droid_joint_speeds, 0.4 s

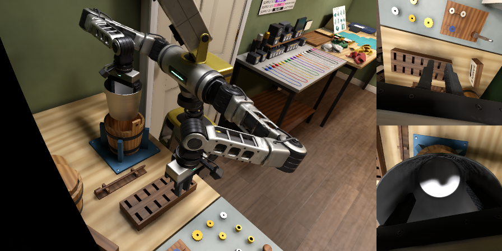R joints 112 33 -88 124 -67 91 -114, 301 -80 274, 1 0 -100, 43 -90 1, 99. L joints 104 81 -87 112 -81 104 -51, 360 380 253, 0 0 -100, 99 11 0, 22. Torso joints 466. Base. Camera 706 707 864, -55 -55 -62, -78 61 14

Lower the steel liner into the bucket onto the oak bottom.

[-0.06, -0.02, -0.04, 0.05, -0.08, -0.05, 0.05, 0.04, 0.00, 0.00, 0.00, 0.00, 0.00, 0.00, 0.00, 0.80, 0.000, 0.000, 0.000, 0.000]
